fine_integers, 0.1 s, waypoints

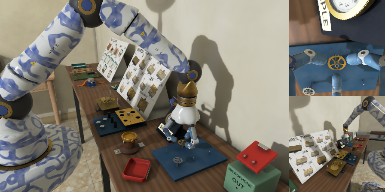R 550 -148 892, 0 0 -100, 82 -57 0, 39, tips 0 -28 133, 24 13 133, -24 13 133. Base. Camera 189 -604 1303, 39 84 -38, 90 -43 -1
54965,-14838,89231,-27837,-14544,44,3943,0,-2808,13303,2425,1342,13293,-2380,1348,13293,0,0,0

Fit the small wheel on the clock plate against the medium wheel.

54977,-14837,88705,-27847,-14550,28,3924,0,-2825,13313,2451,1348,13304,-2373,1338,13300,27,46,-3
